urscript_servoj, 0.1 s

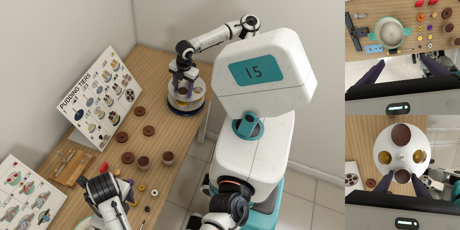R joints 127 61 -120 117 -74 85 -29, 392 -286 138, 0 0 -100, -98 18 0, 65. L joints 130 75 -98 111 112 -115 40, 346 379 261, 0 0 -100, 0 -100 0, 128. Torso joints 300. Base. Camera 110 541 1123, 22 -55 -80, -92 -38 1
servoj([2.2141, 1.0658, -2.0935, 2.0426, -1.2835, 1.4922, -0.5010]) # right
rq_move(126) # right
servoj([2.2689, 1.3124, -1.7028, 1.9289, 1.9495, -2.0096, 0.6898]) # left
rq_move(0) # left
set_torso([0.300])
set_base([0.000, 0.000, 0.0000])

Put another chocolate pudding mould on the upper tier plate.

servoj([2.2218, 1.0634, -2.0857, 2.0410, -1.2734, 1.5029, -0.4992]) # right
set_base([0.000, 0.000, -0.0003])
